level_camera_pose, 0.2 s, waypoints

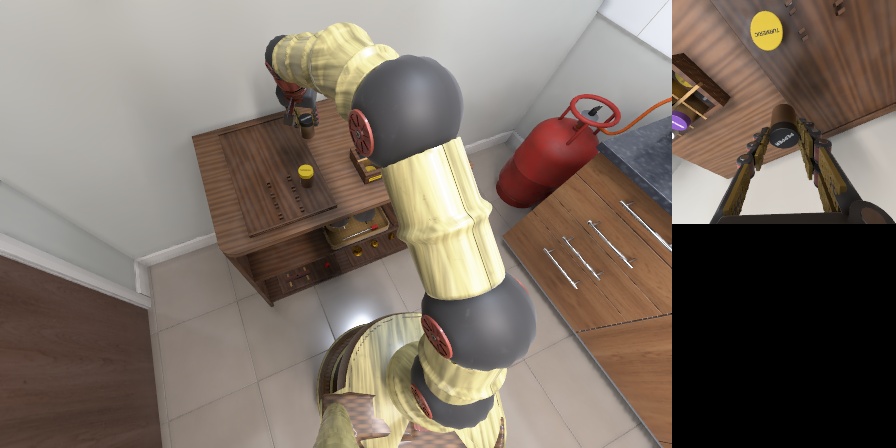R -88 618 686, 5 92 39, -99 -1 15, 44. Camera 1535, 0 88 47, 100 0 0
R478655422505592539401499515044

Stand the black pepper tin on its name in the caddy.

R492654419510592537404500526035
